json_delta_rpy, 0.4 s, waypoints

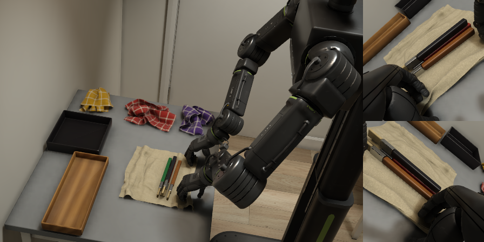R 327 -39 17, -11 10 -99, 99 -5 -11, 33, tips 13 17 104, 18 62 105, 3 62 105, -11 62 102, -23 64 92. L 329 103 18, -11 -8 -99, -99 4 11, 32, tips 13 -17 105, 17 -62 105, 3 -62 105, -11 -62 102, -23 -64 91. Base. Camera 336 1093 1111, 5 -78 -63, -98 -15 11

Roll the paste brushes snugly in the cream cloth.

{"right": {"position": {"x": -14.3, "y": 0.9, "z": -0.7}, "rotation": {"roll": 0.1, "pitch": 0.3, "yaw": 0.0}, "grip": 0.27, "thumb": {"thumb_x": 0.6, "thumb_y": 6.7, "thumb_z": -0.5}, "index": {"index_x": 0.0, "index_y": -3.6, "index_z": 0.0}, "middle": {"middle_x": 0.0, "middle_y": -1.2, "middle_z": 0.0}, "ring": {"ring_x": 0.0, "ring_y": -6.1, "ring_z": -0.1}, "little": {"little_x": 0.0, "little_y": -6.2, "little_z": 0.0}}, "left": {"position": {"x": -13.1, "y": 0.3, "z": -0.5}, "rotation": {"roll": 0.0, "pitch": 0.1, "yaw": 0.0}, "grip": 0.32, "thumb": {"thumb_x": 0.1, "thumb_y": -4.1, "thumb_z": -0.5}, "index": {"index_x": 0.0, "index_y": 3.1, "index_z": -0.5}, "middle": {"middle_x": 0.0, "middle_y": 1.8, "middle_z": 0.0}, "ring": {"ring_x": 0.0, "ring_y": 5.0, "ring_z": 0.0}, "little": {"little_x": 0.0, "little_y": 4.5, "little_z": 0.0}}, "base": {"forward": 0.0, "left": 0.1, "turn_left": 0.0}}
